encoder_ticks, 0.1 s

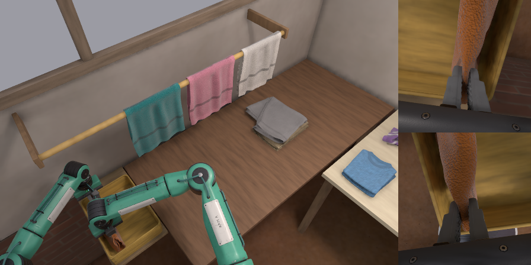R joints 107 8 -98 94 102 -80 72, 533 87 140, 7 4 -100, 21 -98 -3, 11. L joints 98 20 -93 66 100 -96 -121, 709 120 137, -8 0 -100, -21 98 2, 8. Torso joints 465. Base. Camera -32 -88 1258, 60 -25 -76, -42 -91 -4
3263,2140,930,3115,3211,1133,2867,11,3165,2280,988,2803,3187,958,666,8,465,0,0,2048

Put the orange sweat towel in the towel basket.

3251,2162,921,3133,3201,1150,2866,8,3155,2260,982,2791,3174,966,667,4,465,0,0,2048
